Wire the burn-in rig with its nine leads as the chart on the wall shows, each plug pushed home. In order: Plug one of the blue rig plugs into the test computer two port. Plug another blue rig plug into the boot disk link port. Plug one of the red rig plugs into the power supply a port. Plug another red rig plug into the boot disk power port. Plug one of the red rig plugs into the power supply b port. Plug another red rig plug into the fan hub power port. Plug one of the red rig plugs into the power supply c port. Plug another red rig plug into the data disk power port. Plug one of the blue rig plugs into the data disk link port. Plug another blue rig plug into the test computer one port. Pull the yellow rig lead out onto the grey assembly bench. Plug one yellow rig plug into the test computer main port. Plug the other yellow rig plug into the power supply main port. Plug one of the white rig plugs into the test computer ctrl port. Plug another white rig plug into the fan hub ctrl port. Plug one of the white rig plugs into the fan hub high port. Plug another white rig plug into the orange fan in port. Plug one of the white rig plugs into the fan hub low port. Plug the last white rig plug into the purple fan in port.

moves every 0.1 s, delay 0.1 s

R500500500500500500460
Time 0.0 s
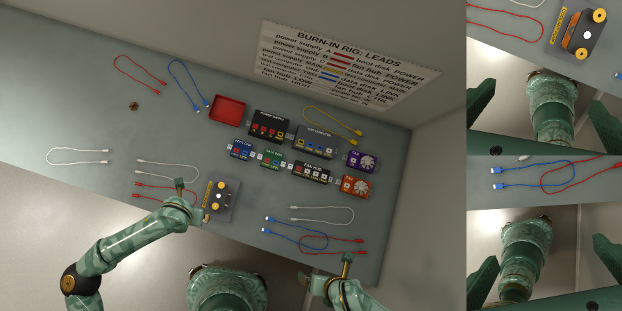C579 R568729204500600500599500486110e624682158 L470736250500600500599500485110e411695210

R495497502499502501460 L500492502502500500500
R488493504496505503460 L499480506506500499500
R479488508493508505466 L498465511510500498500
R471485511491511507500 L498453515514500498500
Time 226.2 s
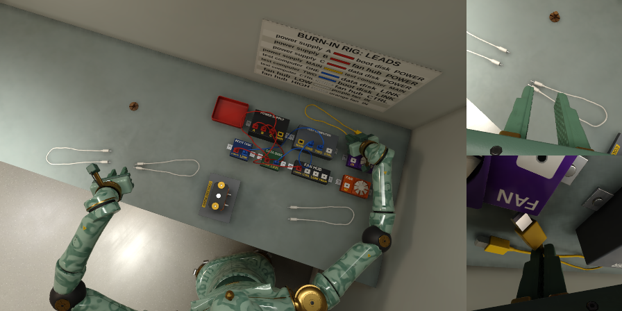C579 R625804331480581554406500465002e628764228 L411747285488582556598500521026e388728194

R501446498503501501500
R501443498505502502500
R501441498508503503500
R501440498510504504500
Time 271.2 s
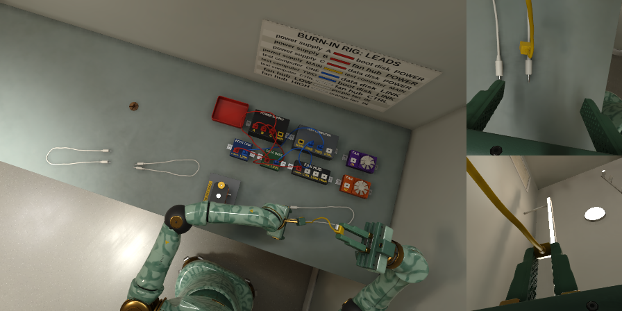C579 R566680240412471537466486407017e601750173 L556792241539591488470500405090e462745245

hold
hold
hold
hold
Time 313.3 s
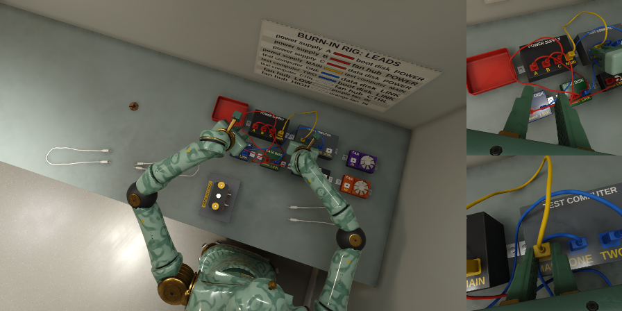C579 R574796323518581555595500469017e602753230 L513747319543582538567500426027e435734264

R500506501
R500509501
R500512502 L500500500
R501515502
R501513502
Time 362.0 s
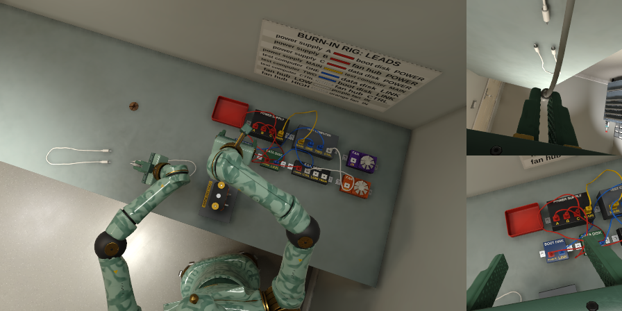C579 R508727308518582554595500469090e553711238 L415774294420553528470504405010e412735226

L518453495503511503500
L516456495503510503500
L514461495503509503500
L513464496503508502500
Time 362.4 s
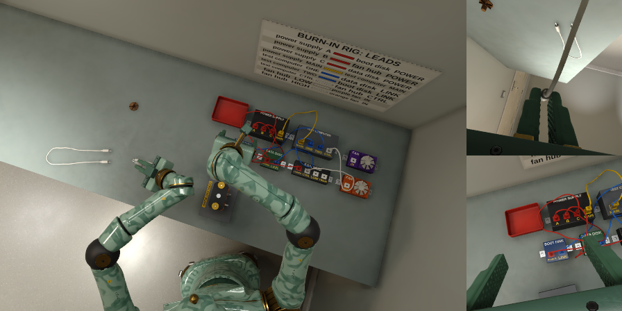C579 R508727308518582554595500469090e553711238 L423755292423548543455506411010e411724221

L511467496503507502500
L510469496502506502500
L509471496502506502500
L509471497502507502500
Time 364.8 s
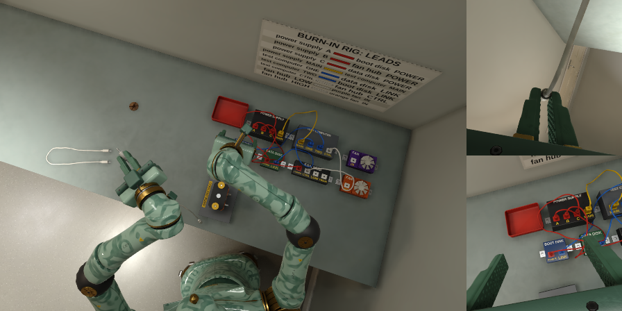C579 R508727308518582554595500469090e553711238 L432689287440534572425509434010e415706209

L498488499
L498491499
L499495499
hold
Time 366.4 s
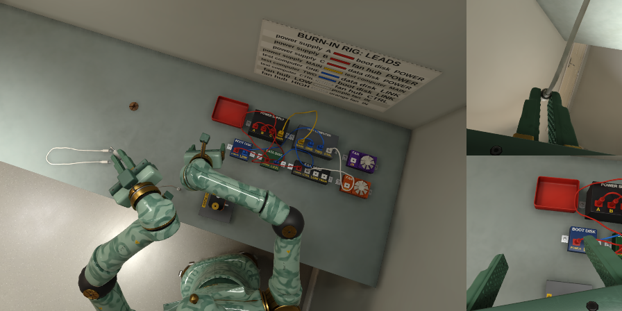C579 R478753303504583556599488511090e542719245 L431684287440534573425509434010e418705208

R421584420486462504500e472533512 L501499499500501500500
R445561428487472505500e479527508
R469535453492484504500e489516504 L500499499
R488513479496493503500
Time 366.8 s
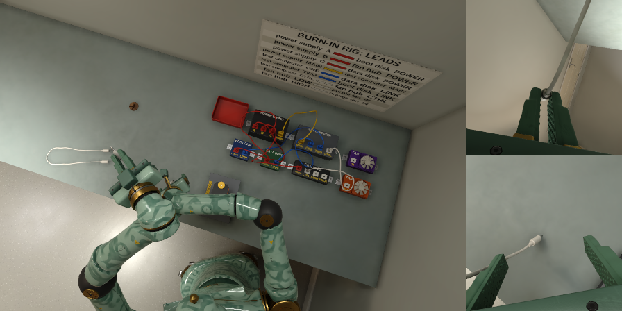C579 R445788274478591536580496560090e530732249 L431684287441534573425509435010e417705208

hold
hold
hold
hold
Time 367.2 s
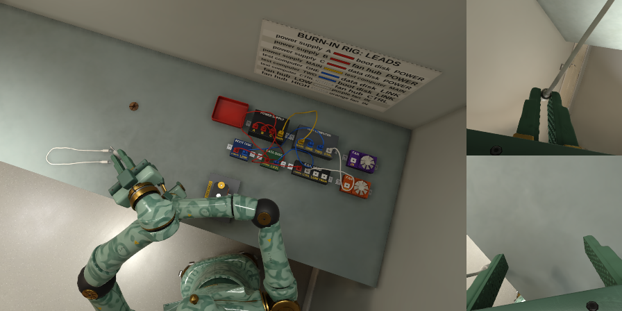C579 R442792269473591531576500565090e529734250 L431684287441534573425509435010e417705208

R500499499
hold
hold
hold
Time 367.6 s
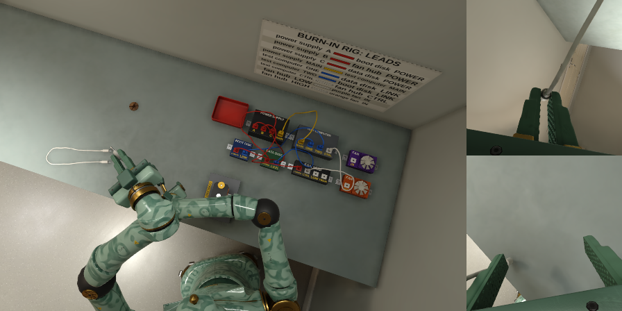C579 R442792269473591531576501565090e529734250 L431684287441534573425509435010e417705208

hold
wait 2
L497499501
L494499502
L492499503
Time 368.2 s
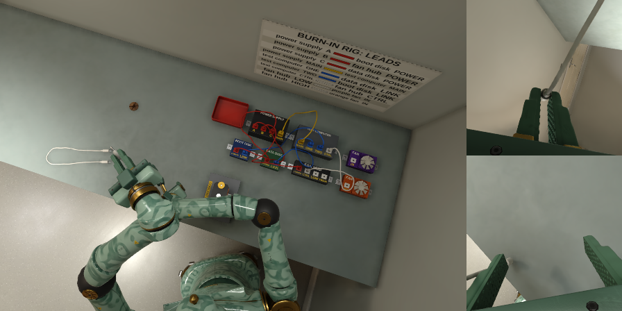C579 R442792269473591531576500565090e529734250 L431684287441534573425509435010e417705208

L492499503
L492499503
L492499503
L492499504
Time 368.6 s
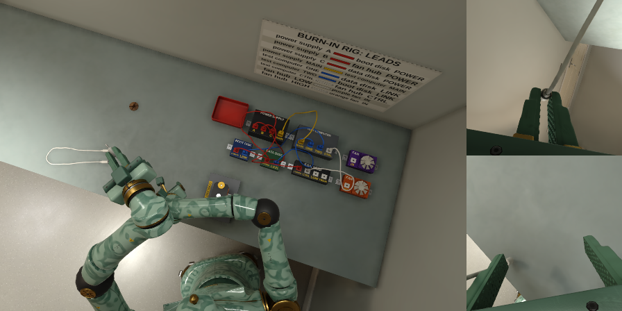C579 R442792269473591531576500565090e529734250 L427684288441534573425509435010e415706209

L492499503
L492500503
L492499503
L492499503
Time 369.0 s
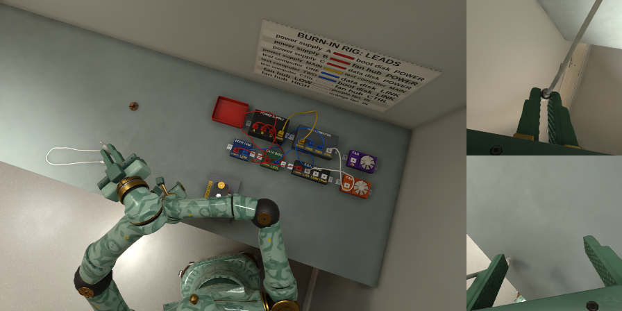C579 R442792269473591531576500565090e529734250 L424684290441534573425509435010e414707209

L493499503
L493500503
L493499503
L495499502
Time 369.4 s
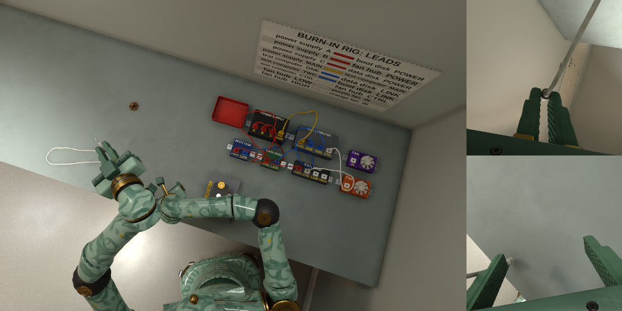C579 R442792269473591531576500565090e529734250 L421684292441534573425509435010e413707210

hold
hold
hold
hold
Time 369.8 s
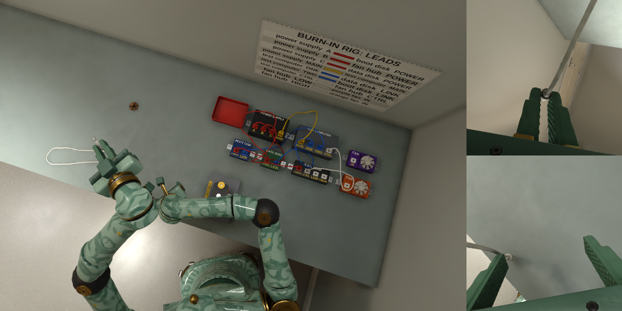C579 R442792269473591531576500565090e529734250 L419684293441534573425509435010e412708210

hold
L501499498
hold
hold
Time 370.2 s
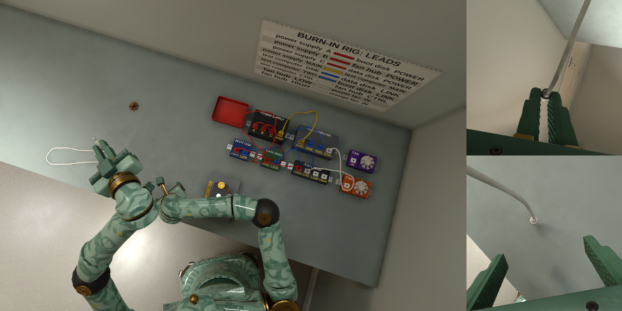C579 R442792269473591531576500565090e529734250 L419684293441534573425509435010e412708210

hold
hold
hold
hold
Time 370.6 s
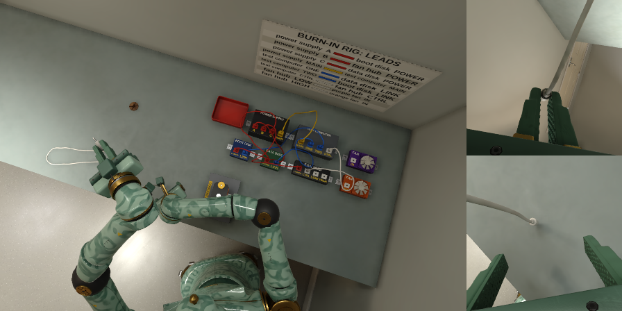C579 R442792269473591531576500565090e529734250 L419684292441534573425509435010e412708210

hold
hold
hold
hold
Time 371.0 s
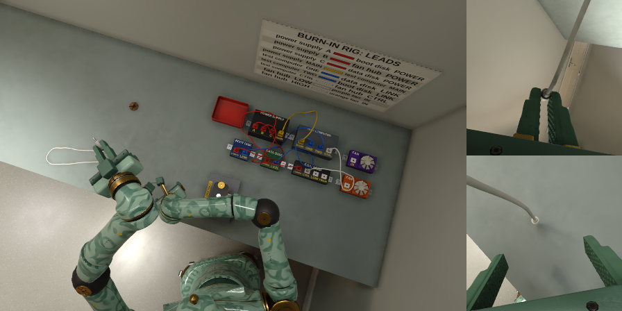C579 R442792269473591531576500565090e529734250 L419684292441534573425509435010e412708210

hold
hold
hold
hold
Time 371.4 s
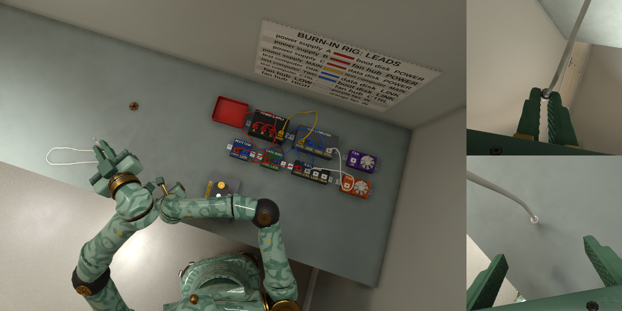C579 R442792269473591531576500565090e529734250 L419684292441534573425509435010e412708210

hold
hold
hold
hold
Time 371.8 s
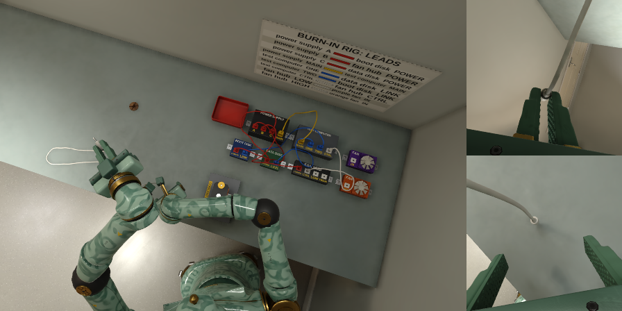C579 R442792269473591531576500565090e529734250 L419684292441534573425509435010e412708210

R499503498502502501460
R497507496504504503460
R495512495505506506462
R494515495507508508500
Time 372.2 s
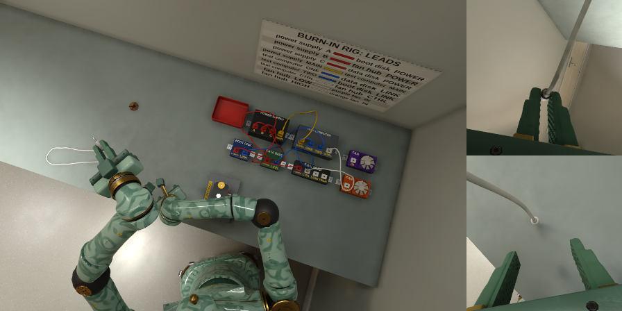C579 R441793269473590534578500563050e529734250 L419684292441534573425509435010e412708210

R493516498508510509500
R492515501508510509500
R490514507507508508500
R488515511506506506500
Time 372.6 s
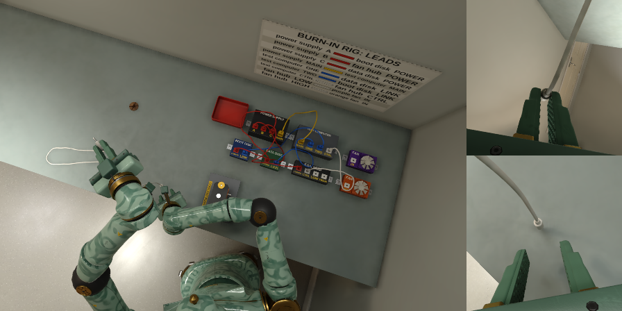C579 R438799268467582547585504552038e527737251 L419684292441534573425509435010e412708210

R488512514503504504500
R490509514
R493505512
R496503508
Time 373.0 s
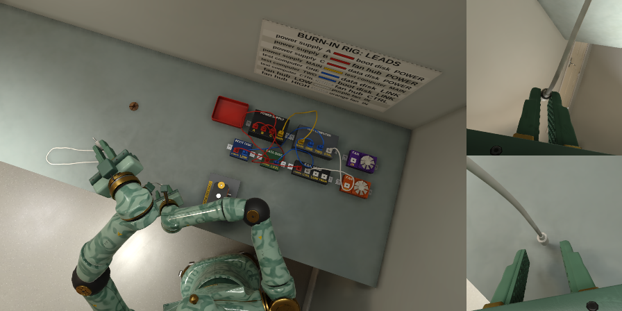C579 R433805274465578553588507547038e523742251 L419684292441534573425509435010e412708210

R498501503
hold
hold
R499502502499499500500
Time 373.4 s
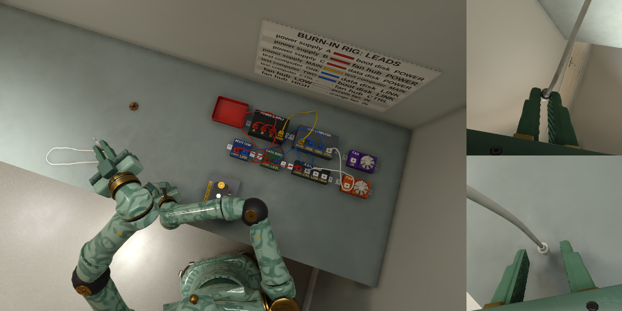C579 R432806276465578553588507547038e522744251 L419684292441534573425509435010e412708210

R498504505498499500462
R498504504
R499501501
hold
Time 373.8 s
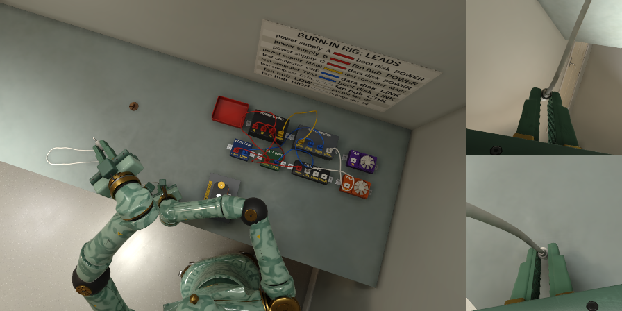C579 R431807277465579551587508548010e522745251 L419684292441534573425509435010e412708210

hold
hold
R500488499 L501503499501497496500
R501474501 L503508498502494492500
R508460506500502500500 L506513497503492488500
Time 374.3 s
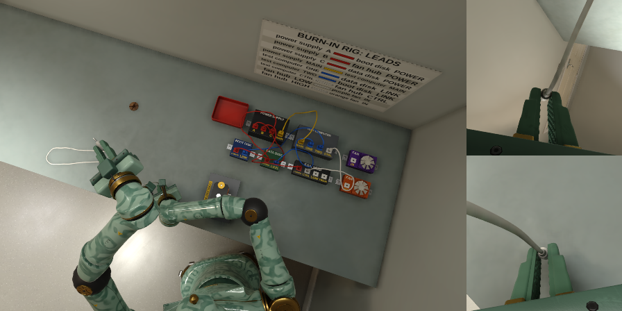C579 R431804277465578551587508548010e522744251 L420685292440536572427513433010e413708210

R517454513500504499500 L507516496503490486500
R526456521500505499500 L507518497503489484500
R532462526500506498500 L507518497503488483500
R535466529501506498500 L508518497503489483500
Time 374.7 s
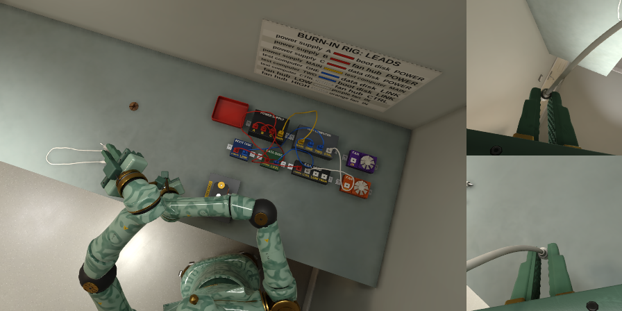C579 R439787284468579553590507543010e528734250 L422692291439545565441530425010e416708211

R536467530501507498500 L507518496503489483500
R536468530501507499500 L507518496504489483500
R536468530500507499500 L508519497503488484500
R537467530500507498500 L508518497503488484500
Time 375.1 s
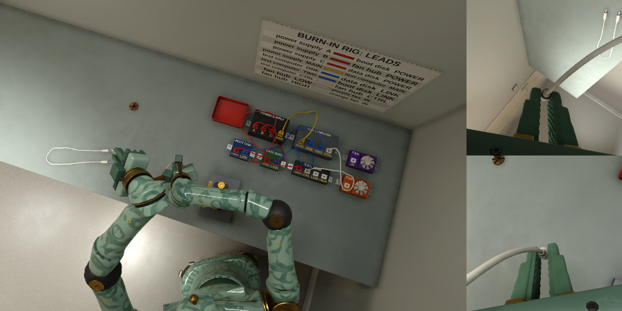C579 R454774296475579556594505535010e538728249 L425699290442556558463546419010e419709212

R537467529501507498500 L508518497503489483500
R536467529501507498500 L508518497504489483500
R536468529501507498500 L508518497504489483500
R537468530501507498500 L508518497503489483500
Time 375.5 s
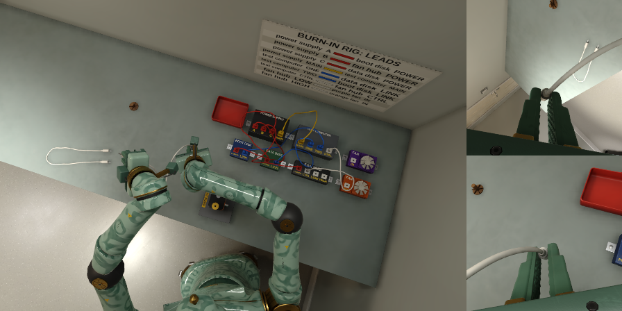C579 R469760309483579558597502525010e544722247 L429707290447567552489556418010e421710213

R536469529501506498500 L508518497503489483500
R530473524501505498500 L509517497503489483500
R522479518501504499500 L509517497503488484500
R512489509 L508517497503488484500
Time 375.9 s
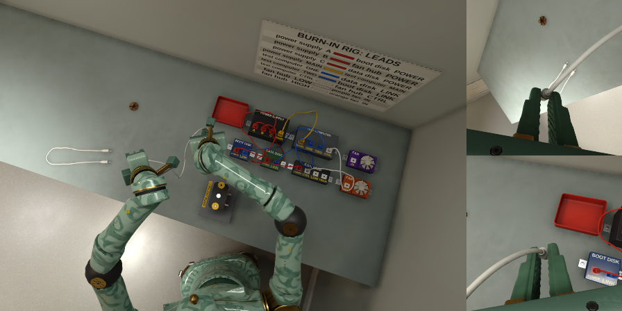C579 R482748320489579560598500518010e546719245 L432715289457576548516559421010e419710213

R504496503 L508517497504489483500
R500499500500501500500 L509517498504489483500
L509517498503489483500
L510517498503489483500
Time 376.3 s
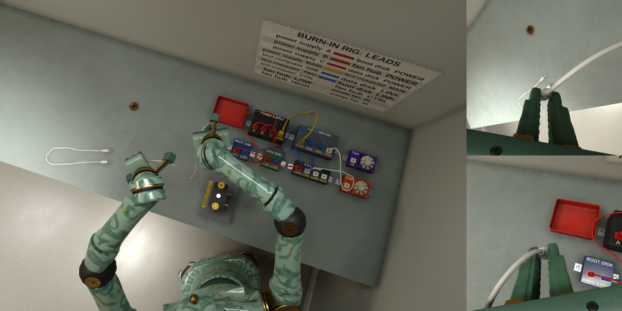C579 R484747322491579560599500516010e546719245 L436723288469584546546555430010e414712214

L509517498503489483500
L509517498503489483500
L509516498504489484500
L509516498504489484500
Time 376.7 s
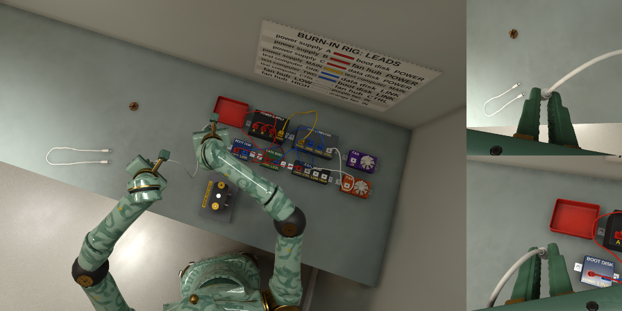C579 R484747322491579560599500516010e546719245 L440730288481587546566546440010e409713214

L509516498503489483500e482506497
L509516498503489483500e482506497
L509516499503489483500e483507498
L510515499504489483500
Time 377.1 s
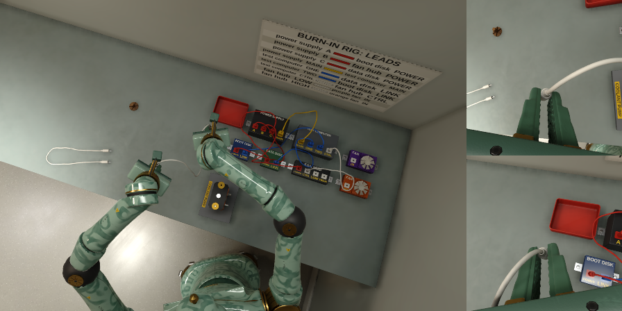C579 R484747322491579560599500516010e546719245 L443737288494587548583531454010e401716213

L510516498504489483500
R500499499 L509515499504489483500
L508515499503490484500
L507512499502491487500
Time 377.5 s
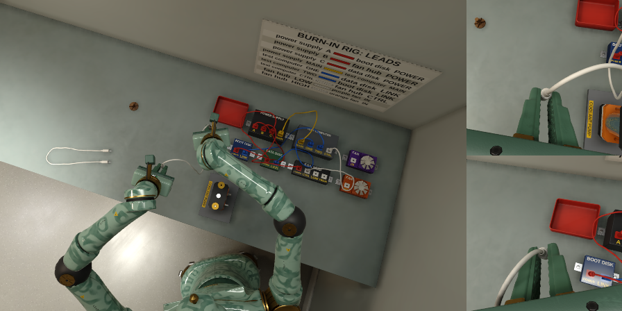C579 R484747322491579560599500516010e546719245 L447744288507584553595511470010e394720212

L506509499502493490500
L503505499
L501501499501499498500
L500499499500500499500
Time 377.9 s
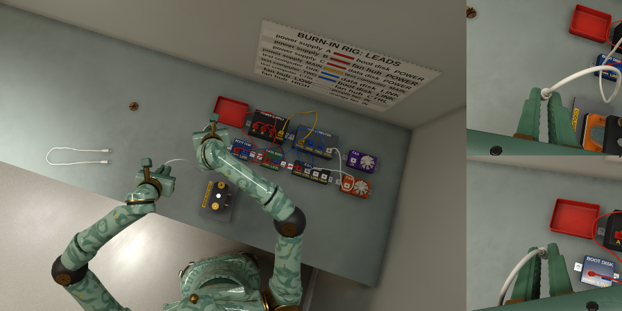C579 R484747322491579560599500516010e546719245 L449747288512582556598500478010e390723212

L500499499
hold
hold
B500500498
B500500491
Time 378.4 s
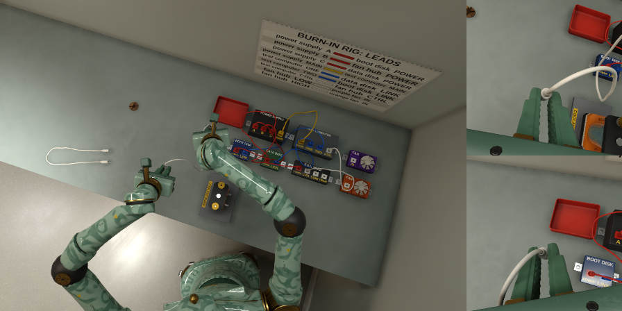C579 R484747322491579560599500516010e546719245 L449747288513582556598499478010e390723212

B501500479
B501500467
B501499456
B501499446
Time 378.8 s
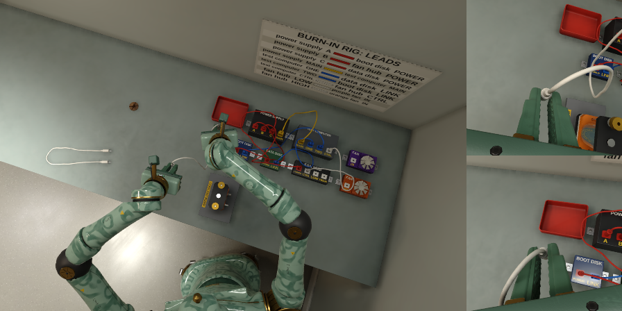C579 R494747322494579561599500510010e551719242 L457747290516582555596499473010e394723217

B502499437
B502499430
B502499425
B502499420
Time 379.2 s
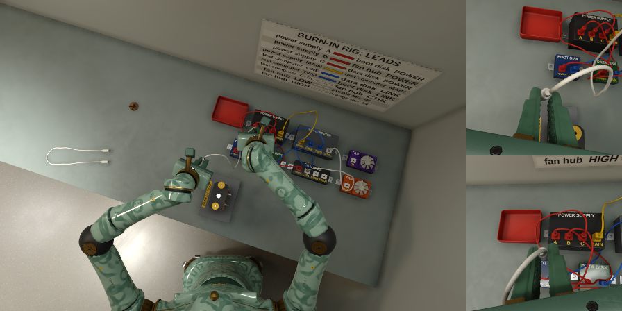C579 R526747320504579561600500493010e569719230 L484747294525582551590500456010e410723234

B502499418
B502499417
B502499419
B502499422
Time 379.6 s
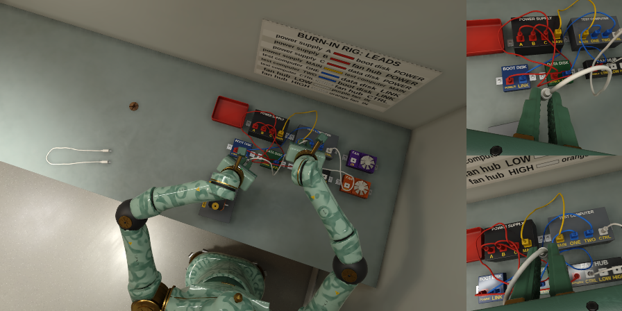C579 R568747307518579558595500470010e589719211 L521747292536582544577500437010e435723251

B502499428
B502499434
R499499499500500499500 B502499442
B501499452
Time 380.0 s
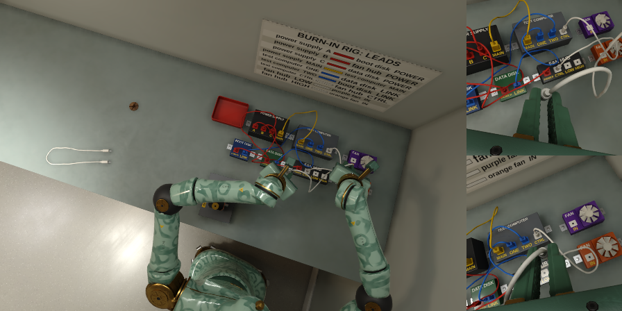C579 R603747288530579553587500451010e602719189 L554747283545582535562500422010e460723261

B501500462
B501500474
B501500486
hold
